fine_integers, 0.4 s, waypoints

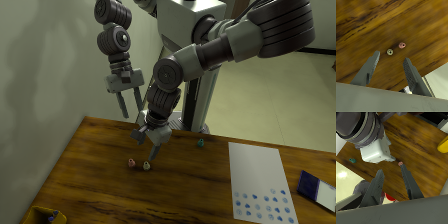R 478 262 226, 13 54 -83, 99 -2 14, 42. L 493 348 131, 34 1 -94, 2 -100 0, 60. Camera 606 622 671, -39 -52 -76, -82 58 2
47823,26226,22554,-19243,-19646,-7123,4226,49284,34848,13144,-30918,-302,-5394,6036

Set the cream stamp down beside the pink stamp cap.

done
